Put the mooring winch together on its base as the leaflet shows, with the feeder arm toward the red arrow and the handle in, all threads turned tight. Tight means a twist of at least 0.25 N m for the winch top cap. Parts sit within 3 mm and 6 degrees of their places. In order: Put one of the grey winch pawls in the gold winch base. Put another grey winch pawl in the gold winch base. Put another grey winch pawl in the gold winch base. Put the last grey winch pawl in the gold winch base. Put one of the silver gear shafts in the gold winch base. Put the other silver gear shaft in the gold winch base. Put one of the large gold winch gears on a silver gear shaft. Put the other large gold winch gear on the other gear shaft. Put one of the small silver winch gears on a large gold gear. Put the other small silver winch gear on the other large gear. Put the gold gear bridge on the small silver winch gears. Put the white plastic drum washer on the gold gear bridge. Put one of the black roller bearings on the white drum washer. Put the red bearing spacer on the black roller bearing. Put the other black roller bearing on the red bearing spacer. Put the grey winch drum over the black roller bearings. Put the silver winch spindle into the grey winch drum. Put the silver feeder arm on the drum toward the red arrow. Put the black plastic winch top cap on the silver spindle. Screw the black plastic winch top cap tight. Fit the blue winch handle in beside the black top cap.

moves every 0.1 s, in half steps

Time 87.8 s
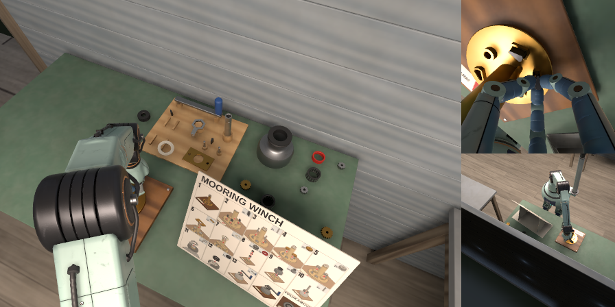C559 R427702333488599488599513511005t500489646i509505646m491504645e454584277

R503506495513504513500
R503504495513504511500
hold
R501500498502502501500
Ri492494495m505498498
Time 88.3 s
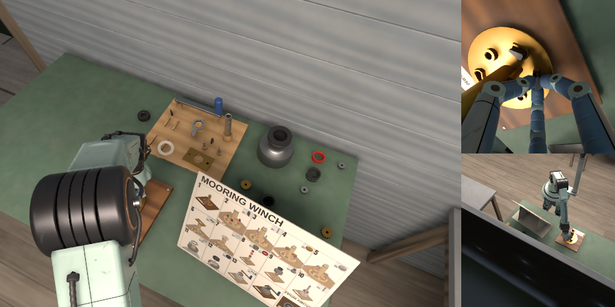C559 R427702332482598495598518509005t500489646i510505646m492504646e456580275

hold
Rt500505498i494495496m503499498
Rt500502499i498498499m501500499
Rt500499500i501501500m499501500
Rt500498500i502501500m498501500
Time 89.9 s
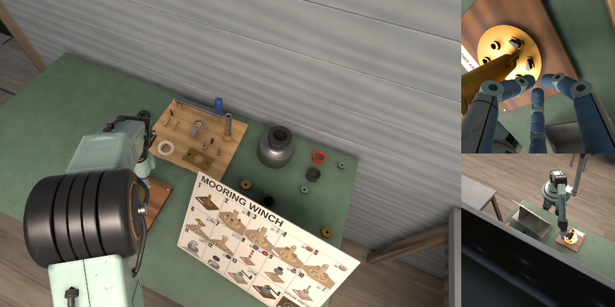C559 R433689335482598496598518509011t500487646i512506646m489506646e460573271

R502496501
hold
hold
hold
B501504500
B503509500
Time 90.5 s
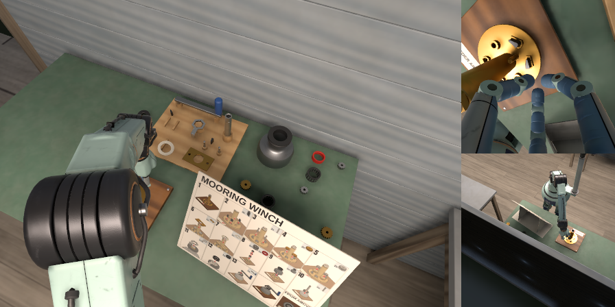C559 R433688336482598496598518509012t500486646i512507646m488506647e460573271

B505515500
B507521500
B509526500
B511529500
B512532500
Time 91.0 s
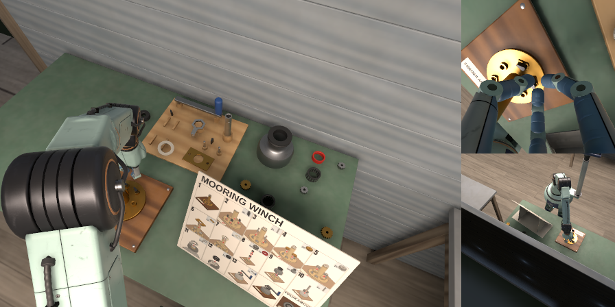C559 R423688344482598496598518509012t500486646i512507646m488506647e451573280

B512534500
B512534500
B512534500
B511531500
B510529500
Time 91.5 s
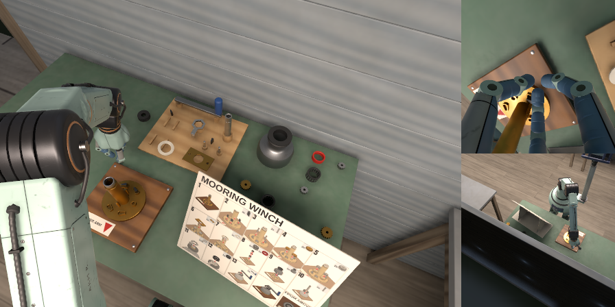C559 R409688358482598495598518509012t500486646i512507646m488506647e436573293

B509525500
B507520500
B505514500
B503509500
hold
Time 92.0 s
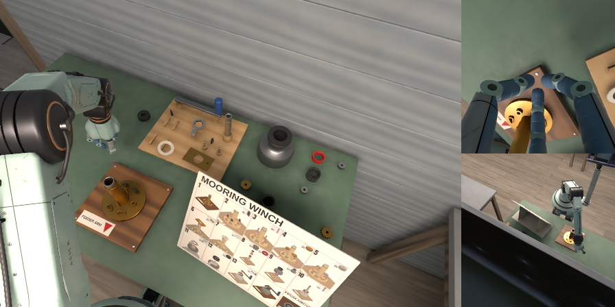C559 R401688365482598495598518509012t500486646i512507646m488506647e428573300

hold
hold
hold
hold
R518502523504502499500t500498500i503502500m498502500
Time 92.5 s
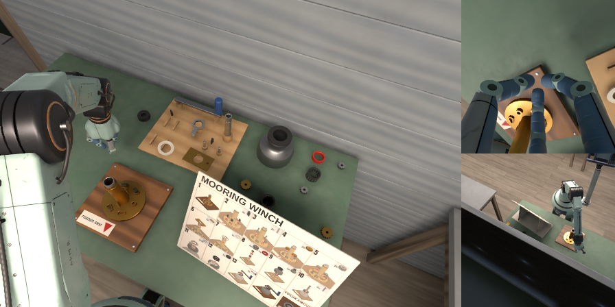C559 R401688365482598495598518509012t500486646i512507646m488506647e428573300

R540504546507504496500
R555506567509504496500
R562508578509504496500
R566508581511506495500m499500500
R568508580513506495500
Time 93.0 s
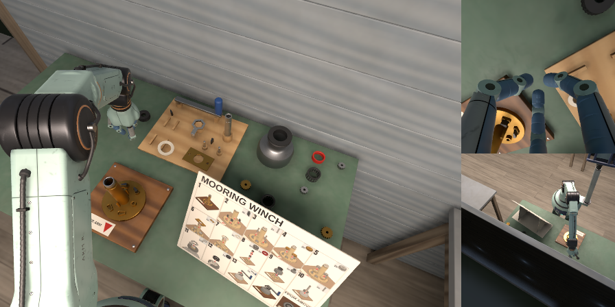C559 R416690383485599504599514507017t500484646i515508647m486508647e434582307

R569506582513504495500
R567508583513504495500
R566508581513506495500
R566508581513506495500
R566510581514506497500
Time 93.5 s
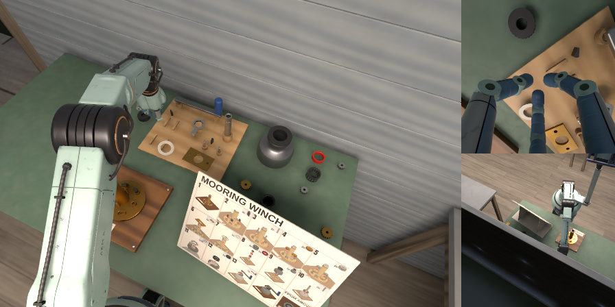C559 R434692405490598515600509503017t500484646i515508647m486508647e441597315

R561514576514504497500
R542526554509504496500
R523538527506502499500
R507528511504500499500
R501508504
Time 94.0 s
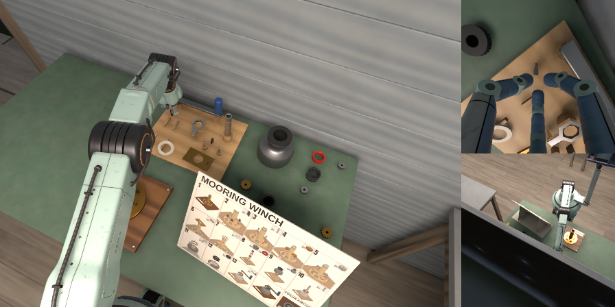C559 R445699417492597522600507501017t500484646i515508647m486508647e445615320

hold
hold
R495520505500510502500
R490540509499518504500
R491546506499514504500
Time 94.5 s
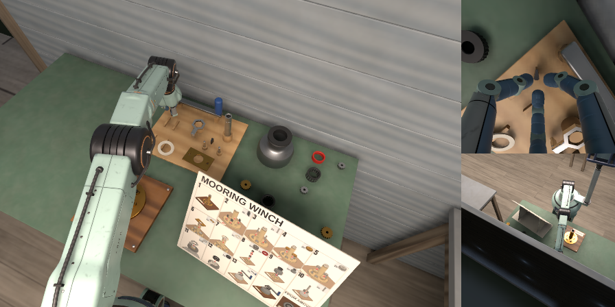C559 R444703418493597522599509495017t500484646i515508647m486508647e444619321

R497538503500506502500
R500522502
R500508500
hold
hold
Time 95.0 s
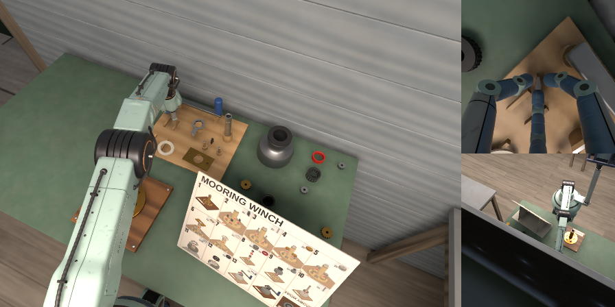C559 R443708419493597522599510492017t500484646i515508647m486508647e444623321

Rt500504500i496498500m504498500
hold
Rt500504500i496498500m504498500
Rt500504500i496497500m505497500
Rt500504500i496497500m505497500
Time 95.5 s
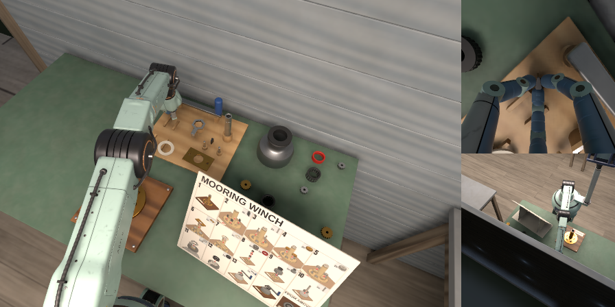C559 R443708419492597522599510492008t500488646i511506647m490506647e444623321

Rt500502500i498499500m505497500
Rt500502498i496498497m504498497
Rt500506496i491495494m507496494
R500500500m507496494
R500486500
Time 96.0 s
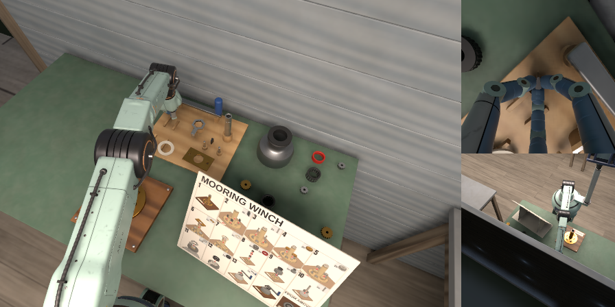C559 R443708419492597522599510492005t500490646i509506646m492504646e444623321

R500474500m506497497
R500470500
R500474500
R500484500
hold
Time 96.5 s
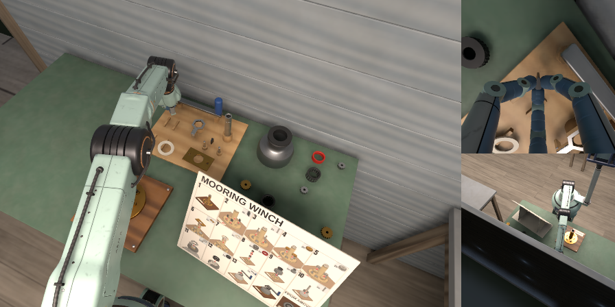C559 R443702419493597523599510492005t500490646i509506646m492505646e444619321

hold
R509492475498500499500
R516486447495500497500i493494496
R523484425493500497500
R527492413491500498500
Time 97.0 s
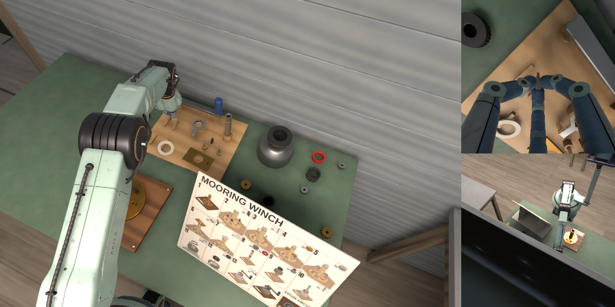C559 R446700409494598520599508492005t500490646i509505646m492505646e446603317

R526504412491500498500
R524518420491500498500
R517532449
R507538478496500499500t500505498i494495496m505497497
R501526494t500504498i495495497m503498498
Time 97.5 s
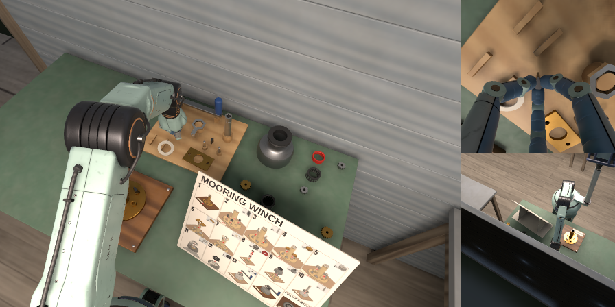C559 R451705392495599515599506491005t500490646i509505646m492505646e448592312

R500510498
hold
hold
R502506501500500502500
R502512501
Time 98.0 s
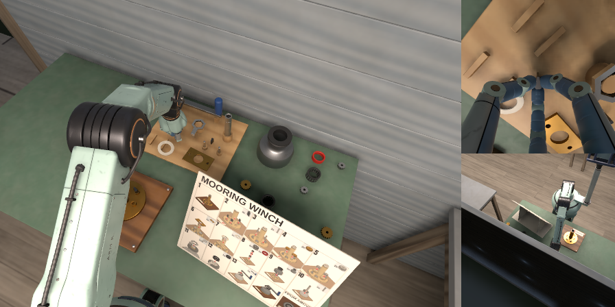C559 R451707391495599514599506491005t500489646i510505646m492505646e449593313

R502510501500500502500
hold
hold
Rt500503499i496496498m502499499
Rt500501500i499499500m501500500
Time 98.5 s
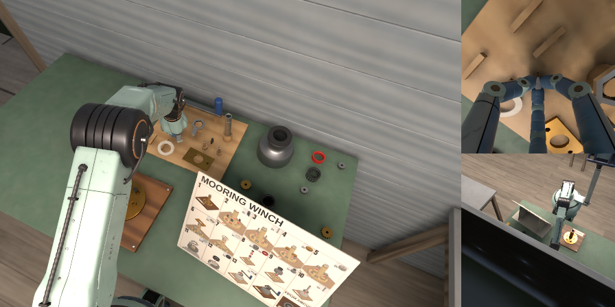C559 R451708392494599515599507491005t500489646i510505646m492505646e449594313

Rt500499500i501501500m499501500
Rt500497500i503502500m497502500
Rt500496500i503502500m496502500
Rt500497500i503501500
Ri502501500m497502500
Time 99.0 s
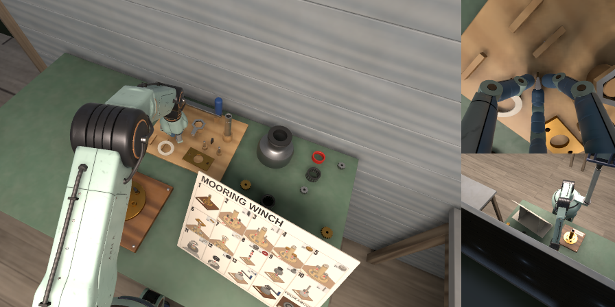C559 R451708391494599515599507491014t500485646i513507647m488507646e449594313

Rt500499500
Rt500499500m498501500
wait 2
R500480498501486498500
R500462498501468496500
R500466500502444491500
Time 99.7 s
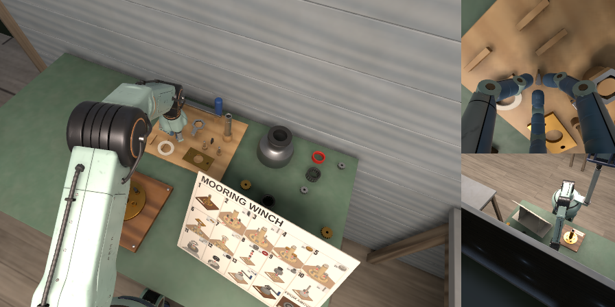C559 R451704391494599514600506503016t500484646i514508647m486508646e449591312

R499484502501422487500
R499492502501414485500
R499492502501410487500
R498490500501410487500
R498490500501412487500
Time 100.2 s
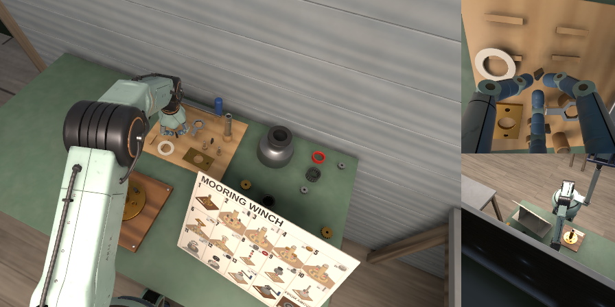C559 R451701392495599512567494574016t500484646i514508647m486508646e448591311

R498492500502412489500
R498492500500412490500
R499492502500410490500
R499492502500410490500
R498494500500412492500
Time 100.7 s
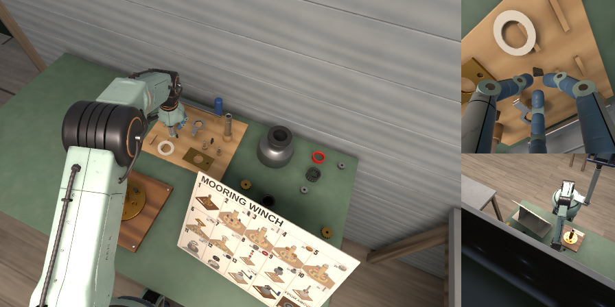C559 R451698392497600508488491599016t500484646i514508647m486508646e448591312

R498494500500412492500
R498494500500410492500
R498496500500410492500
R498498500498412492500
R498498500498410492500
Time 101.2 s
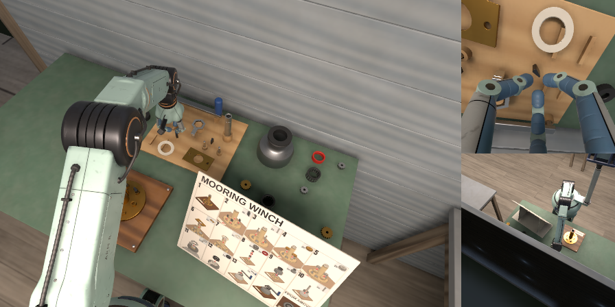C559 R450697392498600506417495556016t500484646i514508647m486508646e447592312

R500498500499410494500
R500500500499410494500
R500500502499410494500
R499502502499410496500
R498504500497410497500
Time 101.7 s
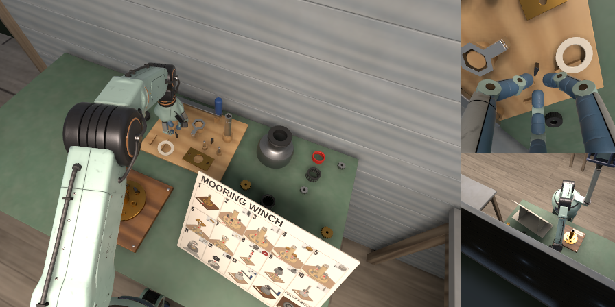C559 R450697392499600503404500474016t500484646i514508647m486508646e446594313

R498506500497410497500
R498506500497418497500
R498506500498430499500
R500504500500458498500
R500502500500486500500
